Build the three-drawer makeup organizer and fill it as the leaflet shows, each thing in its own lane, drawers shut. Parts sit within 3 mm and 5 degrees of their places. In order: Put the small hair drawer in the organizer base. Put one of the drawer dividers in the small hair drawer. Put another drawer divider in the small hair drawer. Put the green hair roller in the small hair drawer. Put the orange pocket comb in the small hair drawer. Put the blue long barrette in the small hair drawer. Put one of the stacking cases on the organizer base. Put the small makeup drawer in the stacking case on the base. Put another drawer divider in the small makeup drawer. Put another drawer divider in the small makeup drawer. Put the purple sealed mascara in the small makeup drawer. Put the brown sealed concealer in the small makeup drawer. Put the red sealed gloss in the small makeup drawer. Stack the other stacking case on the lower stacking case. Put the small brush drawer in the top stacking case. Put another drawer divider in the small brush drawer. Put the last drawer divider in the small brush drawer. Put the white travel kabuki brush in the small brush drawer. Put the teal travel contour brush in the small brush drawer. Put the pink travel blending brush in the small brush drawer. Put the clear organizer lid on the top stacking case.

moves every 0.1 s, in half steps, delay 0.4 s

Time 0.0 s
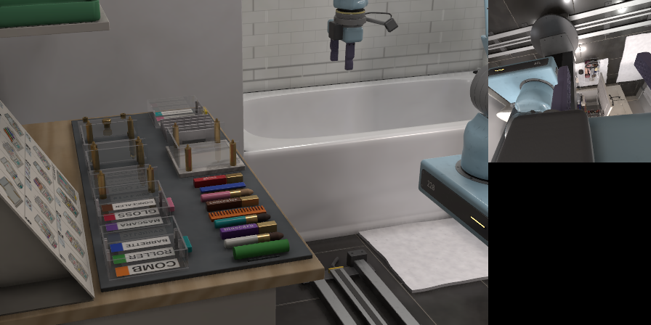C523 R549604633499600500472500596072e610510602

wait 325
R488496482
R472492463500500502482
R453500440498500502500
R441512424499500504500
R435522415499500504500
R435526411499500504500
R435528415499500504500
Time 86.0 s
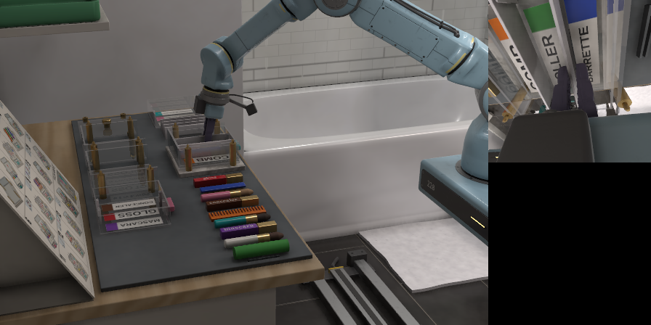C523 R468651647480598496474499596008e541559620

hold
hold
hold
hold
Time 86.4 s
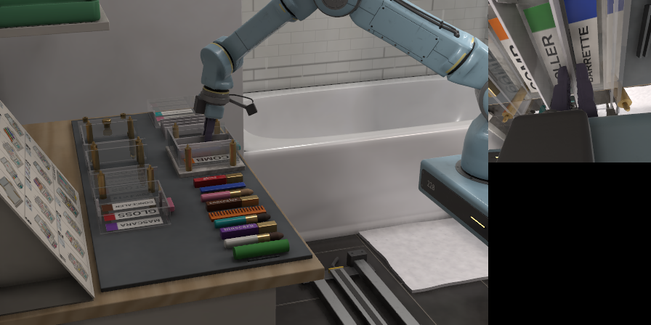C523 R468651647480598496474499596008e541558620

hold
hold
hold
hold
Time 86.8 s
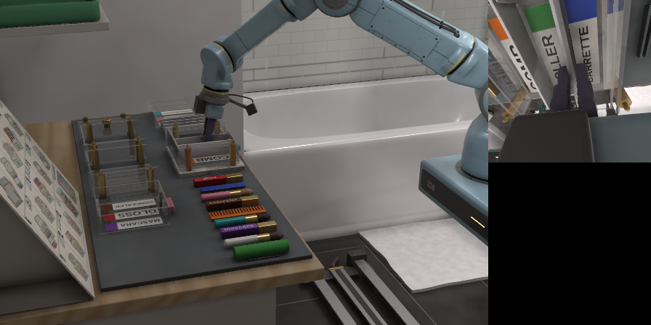C523 R468651647480598496474499596008e541558620

hold
hold
hold
hold
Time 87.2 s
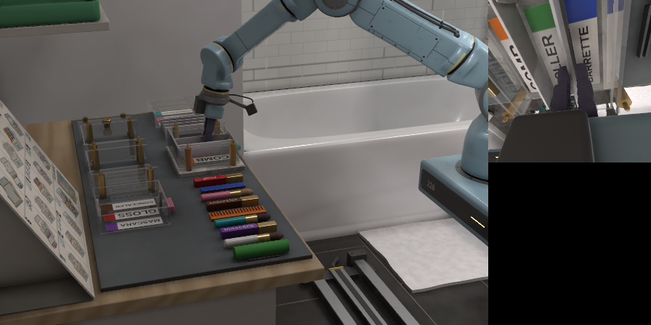C523 R468651647480598496474499596008e541558620

hold
hold
hold
hold
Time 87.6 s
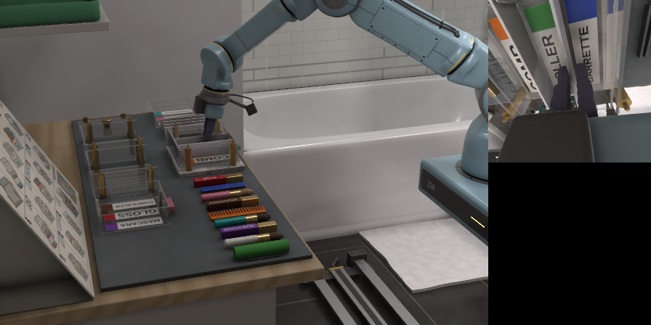C523 R468651647480598496474499596008e541558620

hold
hold
hold
hold
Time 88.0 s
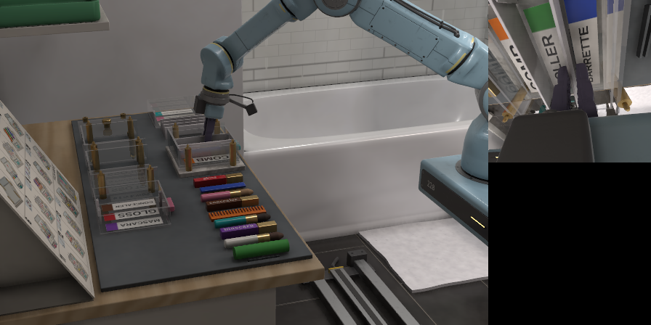C523 R468651647480598496474499596008e541558620

hold
hold
hold
hold
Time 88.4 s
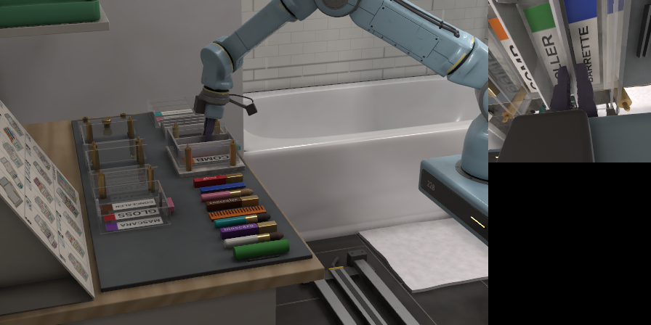C523 R468651647480598496474499596008e541558620

R500476498
R501454496
R503446487502500500500
R505452473502500498523e512472467
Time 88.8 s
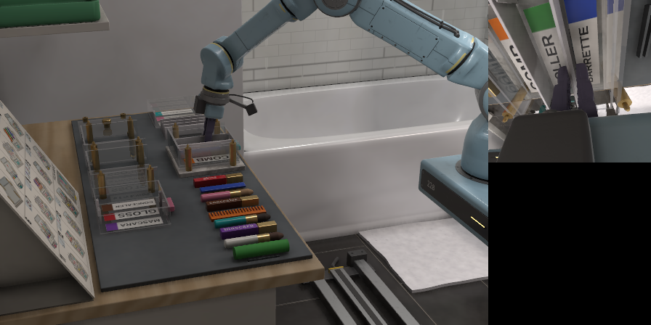C523 R468651647480598496474499596008e541558620

R508464441503498493500
R514480411504498489500
R517492396503500487500
R518496392503500487500
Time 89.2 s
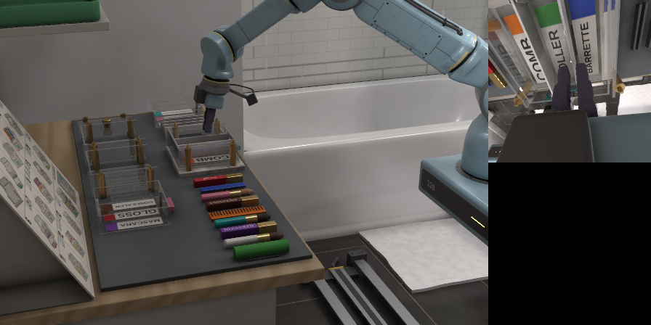C523 R468643645480598496474499596008e543554618

R518498390503500487500
R518502388503500485500
R518504390503500485500
R518504390503500487500
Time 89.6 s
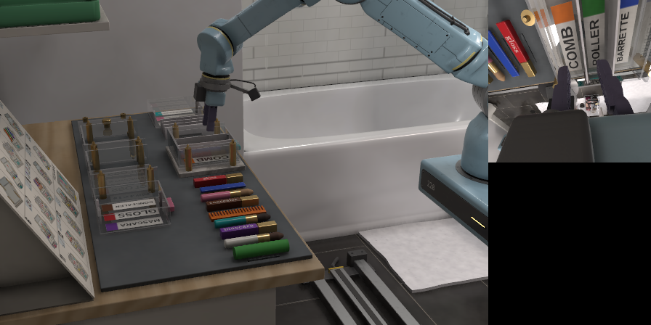C523 R471638628486599498473498596031e545549604

R520504388503500487500
R518506390503500487500
R518508390503498487500e504520432
R518508390503498487500e504524432
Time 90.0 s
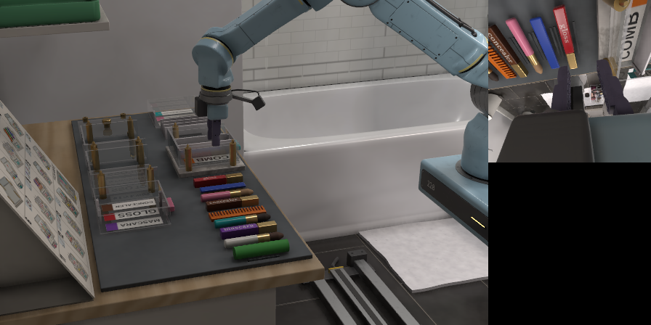C523 R475638605496600500473499596031e546548589

R518508390503500487500
R517510392503500487500
R518510392503500487500
R518512392501500487500
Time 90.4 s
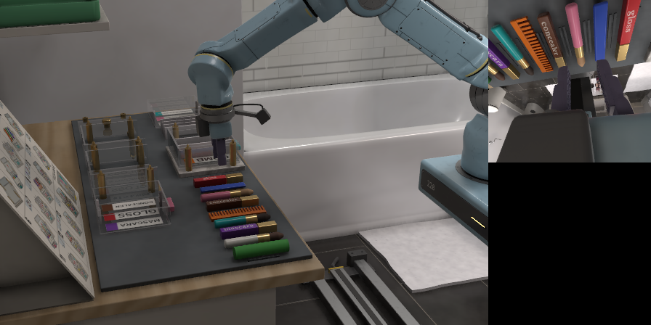C523 R479639581505600503473498596031e548550575

R518514390501500485500
R517518394503500487500
R515520397503500487500
R515522405502500489500
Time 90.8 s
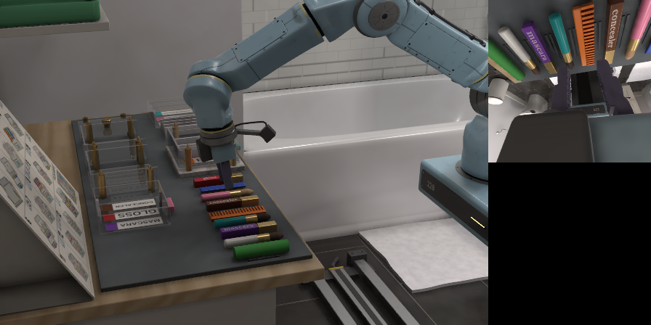C523 R483641557515599506473498596031e548557562

R510526431500500492500
R508524458501500494500
R502514481
hold
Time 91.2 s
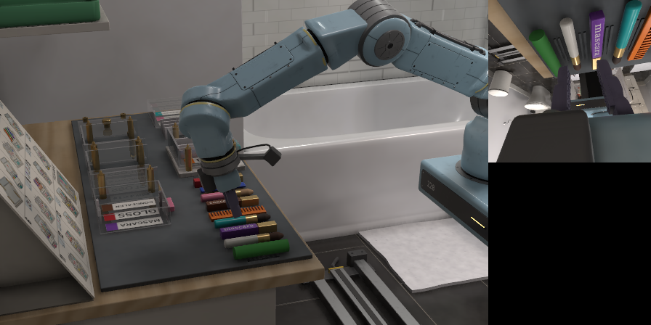C523 R487644533524597508473499596031e547568551

hold
hold
hold
hold
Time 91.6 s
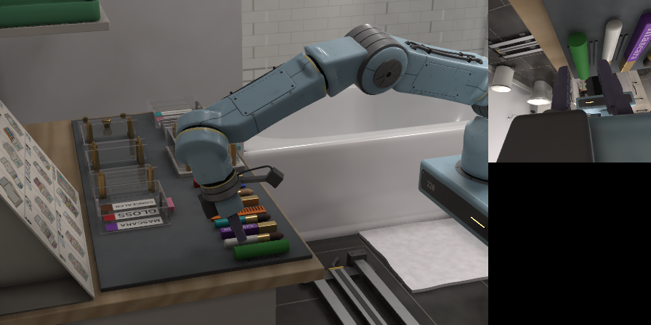C523 R488649522529595509473499596031e546577547

hold
hold
hold
hold
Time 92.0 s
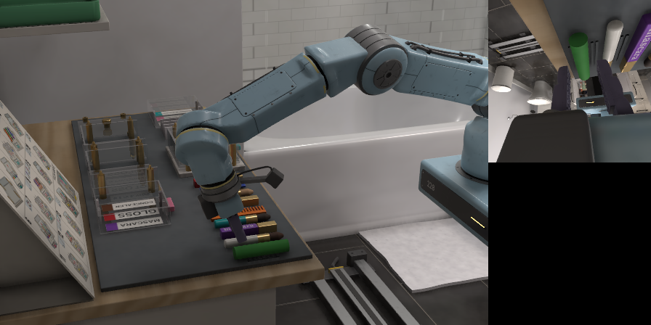C523 R488649522529595509473499596031e546577547

hold
hold
R502514500
R502526500
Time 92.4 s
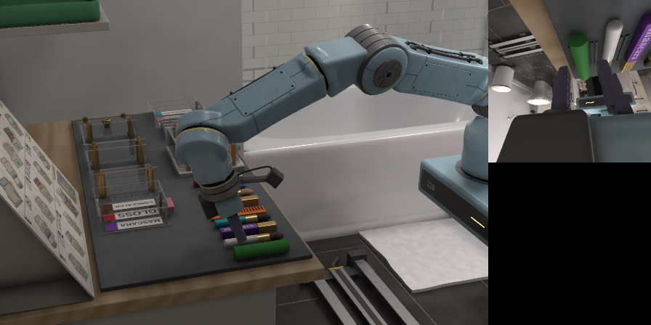C523 R488649522529595509473499596031e546577547

R502534500
R500534500
R500530502
R499520504
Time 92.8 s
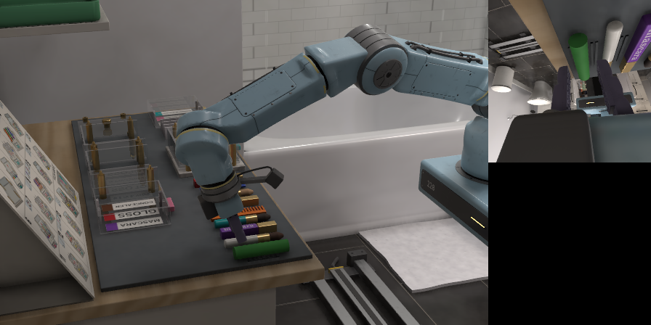C523 R488650522528595509473499596031e546578547

R499508504
hold
hold
R500498500500500500489
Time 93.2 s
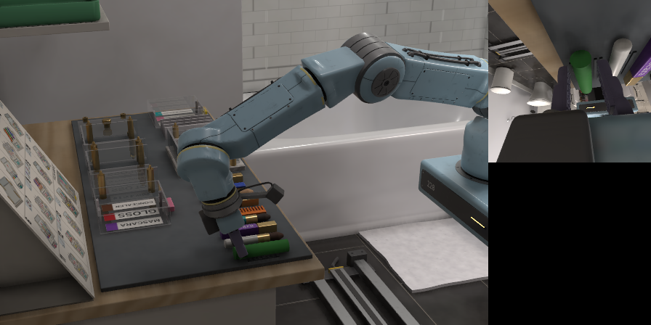C523 R488657522529595509473499596031e545581546

hold
R500500500
R500500498500500500495
hold
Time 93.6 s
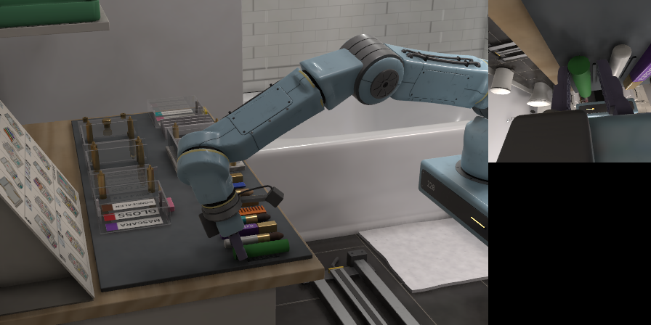C523 R488658523529595509473499596031e544581546

R500500500
hold
hold
hold
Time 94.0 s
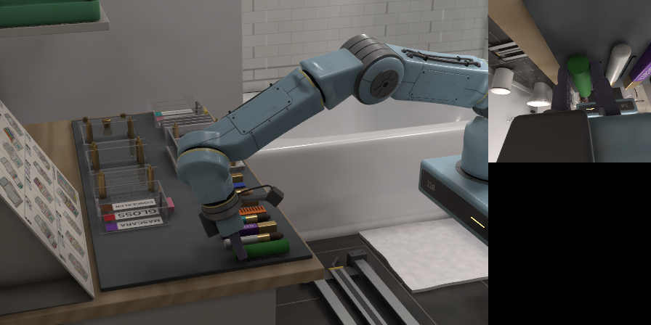C523 R488658523529595509473499596023e544581546

hold
hold
hold
hold
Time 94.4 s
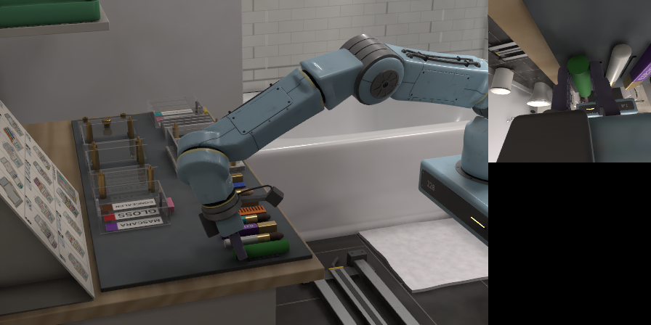C523 R488658523529595509473499596022e544581546

hold
R499482504
R497462513
R490454539499500504500
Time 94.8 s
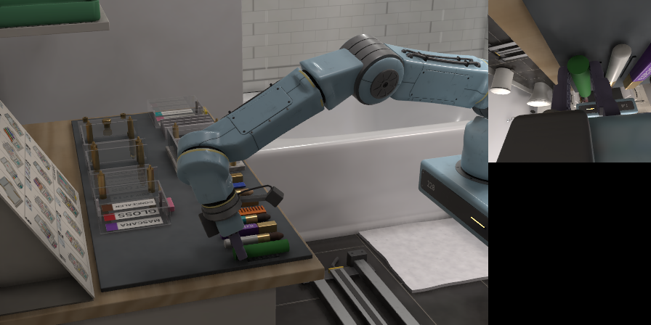C523 R488658523529595509473499596022e544581546

R481458567499498506500
R477460588497498507500e501448536
R475464597497500507500
R474468599500500508500
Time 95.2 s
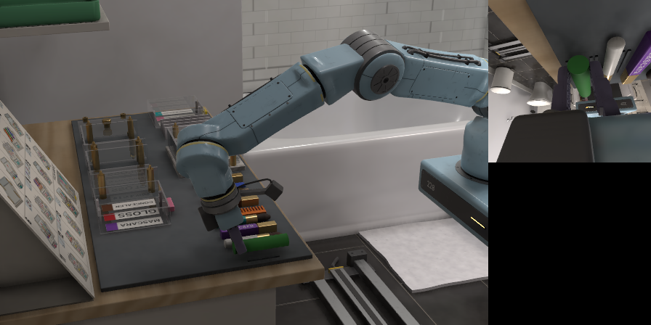C523 R488654524529595509473499596022e545579547

R474470599500500508500
R474472599498500509500
R474474601497498507500
R472476602499498506500
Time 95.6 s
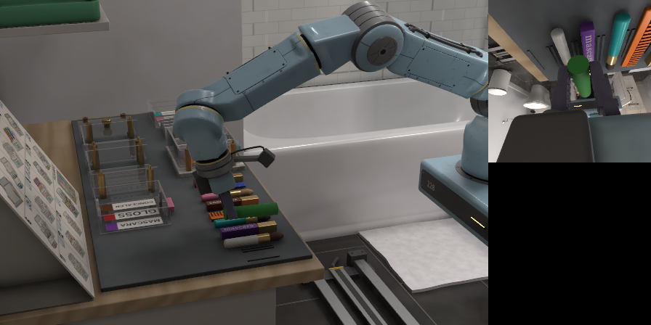C523 R483645542524597507472500596022e545568555

R472476602500500508500
R472478602498500509500
R472480602498500509500
R470482604498500509500
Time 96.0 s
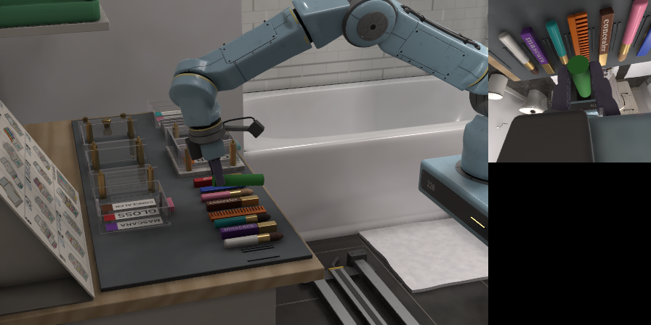C523 R478639564518598506472499596022e544560567

R472482604498498509500
R472486604498498509500
R472490604498500509500
R472494604498500509500e485518558
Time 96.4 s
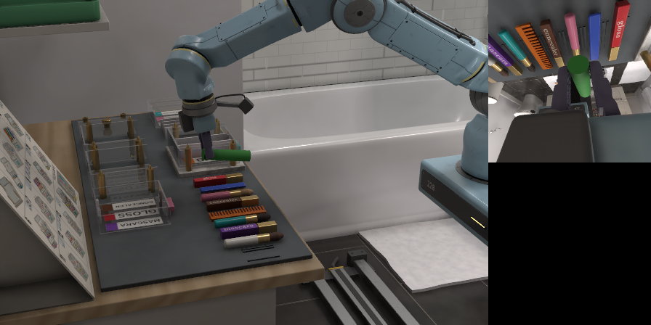C523 R472634586512599505472499596022e542557580

R472496604498500509500e484524561
R474506599498500509500e480530563
R476516593497500507500
R483526565499500504500
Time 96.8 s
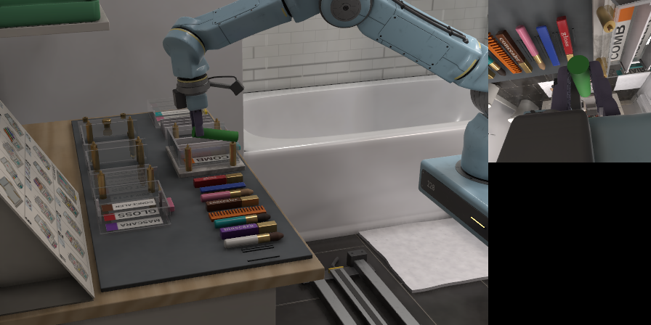C523 R466631609506600503471499596022e539558593

R490528533499500504500
R496518511
hold
hold
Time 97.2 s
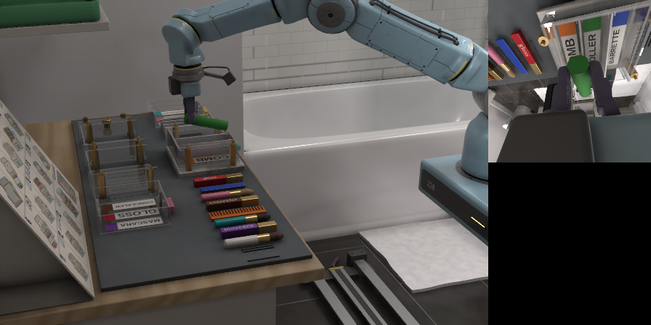C523 R460632631501600502470499596022e535565607

hold
R500500500
hold
hold
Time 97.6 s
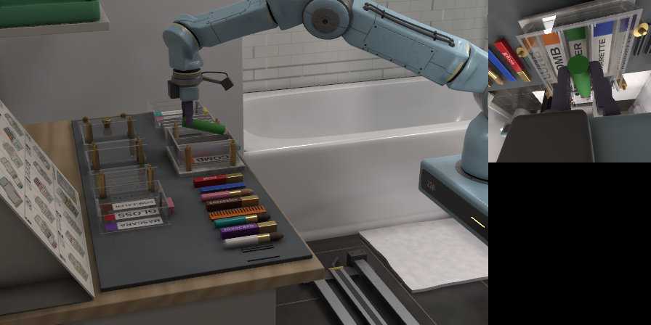C523 R459636635499600501470499595022e534568610

hold
hold
hold
hold
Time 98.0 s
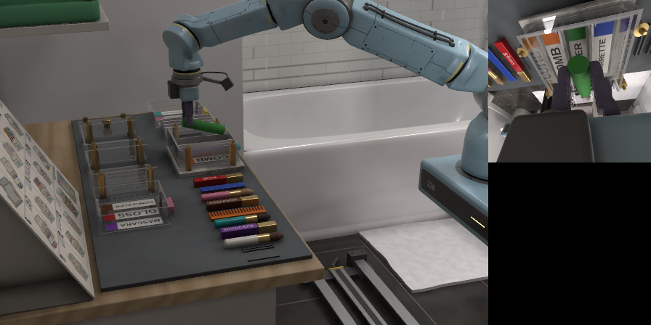C523 R459636635499600501470499596022e534568610

hold
hold
hold
hold
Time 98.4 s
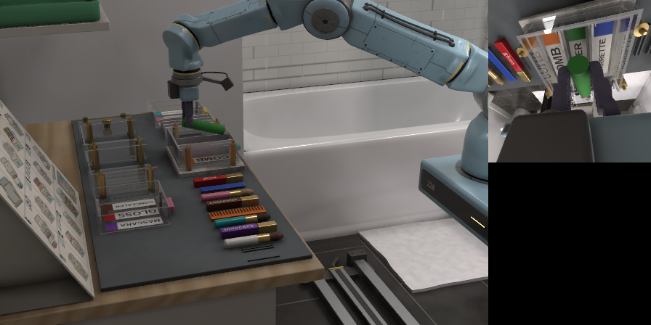C523 R459636635499600501470499596022e534568610

hold
hold
hold
hold
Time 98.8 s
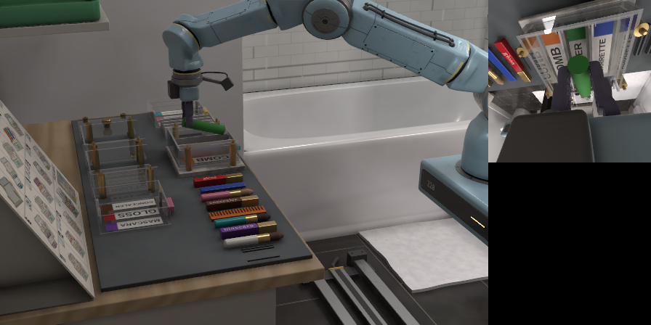C523 R459636635499600501470499596022e534568610

hold
hold
R500518500502500498500
R502534498
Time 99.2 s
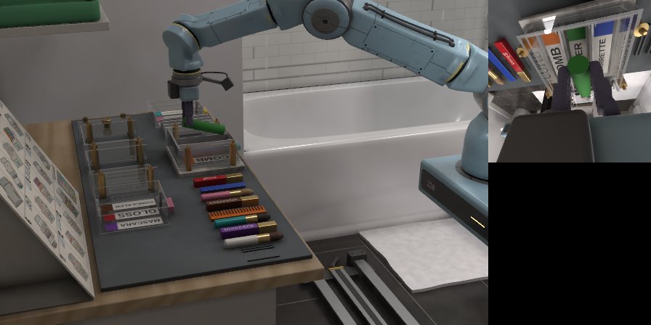C523 R459636635499600501470499596022e534568610

R500544498
R500538500
R500530500
R500520500
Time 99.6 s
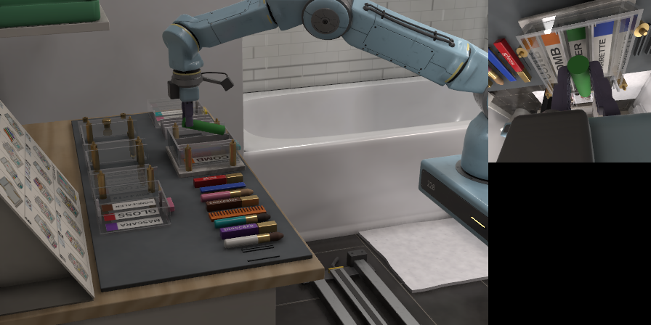C523 R459637635500600502470498596022e534568610

hold
R500502500500500500510
R500500500500500500504
hold
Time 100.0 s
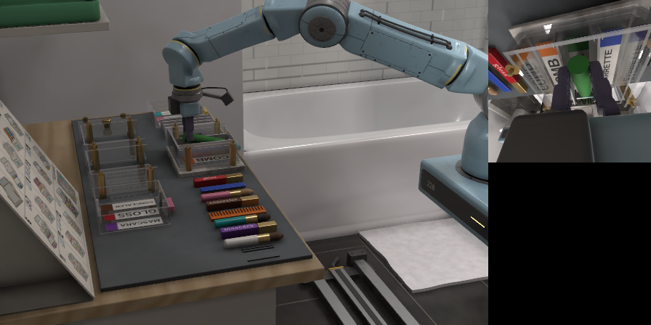C523 R458646635500600502470498595022e532572610

hold
hold
hold
hold
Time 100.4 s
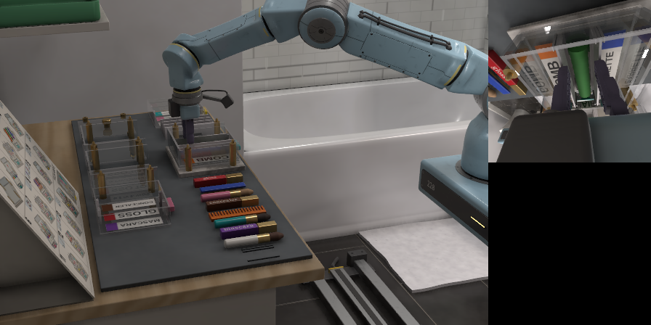C523 R459647635500600502470498595027e532572610

hold
hold
hold
hold
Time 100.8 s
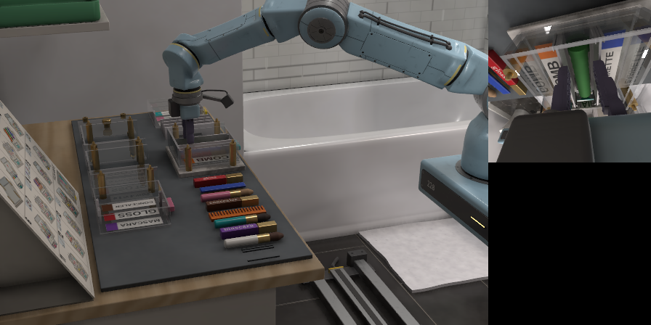C523 R459647635500600502470498595027e532572610

hold
hold
hold
hold
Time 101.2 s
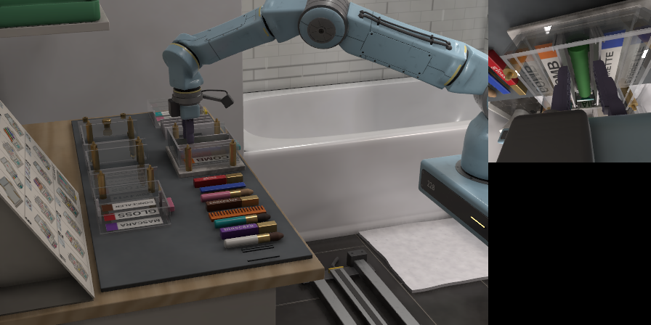C523 R459647635500600502470498595027e532572610

hold
hold
hold
hold
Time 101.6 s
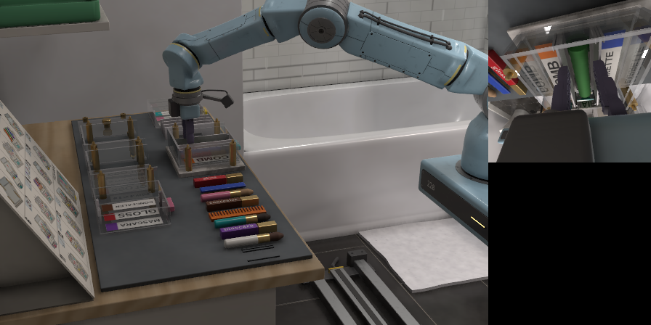C523 R459646635500600502470498595027e532572610

hold
hold
hold
hold
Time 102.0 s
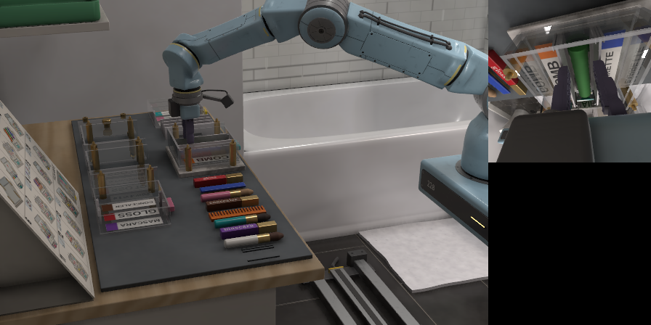C523 R459646635500600502470498595027e532572610

hold
hold
R501482496
R505466485500500498505
